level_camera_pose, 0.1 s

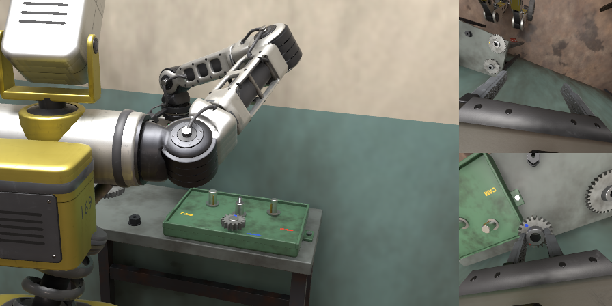R -113 480 1197, 0 100 1, -91 0 41, 35. L -569 229 1136, 0 100 0, -100 0 10, 110. Base. Camera 1385, 1 35 94, 100 -4 0
R472620549500600501409500541035 L358557534500600500400500510110 B500500500

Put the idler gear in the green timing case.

R481616542500600500413500549024
